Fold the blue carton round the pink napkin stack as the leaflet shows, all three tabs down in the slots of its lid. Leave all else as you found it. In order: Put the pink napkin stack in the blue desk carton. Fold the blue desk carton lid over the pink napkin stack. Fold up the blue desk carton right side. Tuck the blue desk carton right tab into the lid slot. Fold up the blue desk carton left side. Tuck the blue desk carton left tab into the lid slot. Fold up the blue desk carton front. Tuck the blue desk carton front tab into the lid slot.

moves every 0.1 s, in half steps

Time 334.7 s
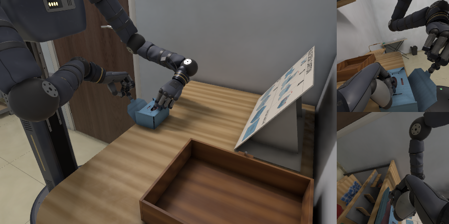C530 R459601452557580485548483586000t521544580i518548624m507544574r490540566l478539560e426555358 L485608440449584481523534591000t521456580i517452625m506457574r490460566l478461560e460565520

R507506496
R507508496i499501500
R509508496
R509508494 Li500500499
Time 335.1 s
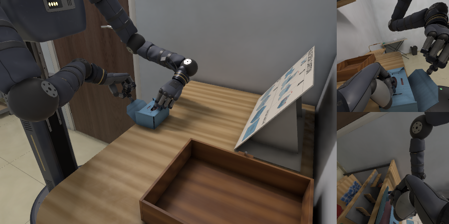C530 R460602452557580485548483586000t521544580i517546624m507544574r490540566l478539560e425555358 L485608440449584481523534591000t521456580i517452625m506457574r490460566l478461560e460565520

R507506494
R503504497
R496498501i499503501 Li501504499
R489494505 Li501505499
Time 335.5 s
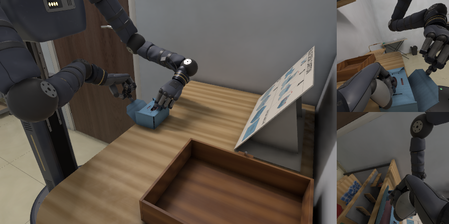C530 R460602451557580484548483586000t521544580i517547624m507544574r490540566l478539560e425555357 L485608440449584481523534591000t521456580i517452624m506457574r490460566l478461560e460565520

R486500509i499503501 Li501506498
R486512509 Li501508497
R489522506i500499500e495506507 Lt501500500
R497524503 Li501507497
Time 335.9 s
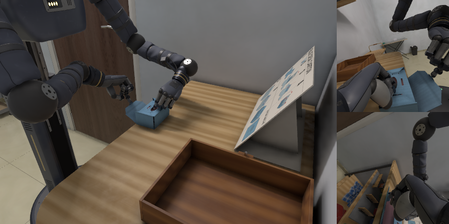C530 R457605453558580484548483586000t521544580i517549625m507544574r490540566l478539560e424557359 L485608440449584481523534591000t521456580i518457623m506457574r490460566l478461560e460564520

R502516500 Li501504498
Lt499500500
R500502500 Lt499500500
Li500502499
